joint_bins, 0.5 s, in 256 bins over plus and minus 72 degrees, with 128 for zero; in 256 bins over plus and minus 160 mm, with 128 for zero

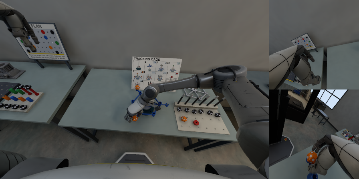R joints 70 40 -97 103 -73 36 121, 391 12 879, -2 1 -100, -44 90 1, 52, tips 13 17 134, 26 85 136, 7 86 135, -11 44 66. L joints 89 104 -60 135 84 -91 81, 503 419 1312, 0 0 -100, -87 -49 0, 35, tips 13 -16 134, 16 -87 136, 7 -47 80, -11 -43 71. Torso joints 792. Base. Camera 132 4 1486, 64 2 -77, 3 -100 0

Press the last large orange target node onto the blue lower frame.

132 133 130 133 131 132 128 127 128 129 129 128 128 128 127 127 128 127 128 131 128 128 128 128 128 128 128 86 128 128 128 128 128 128 128 128 128 128 128 128 128 128 128 128
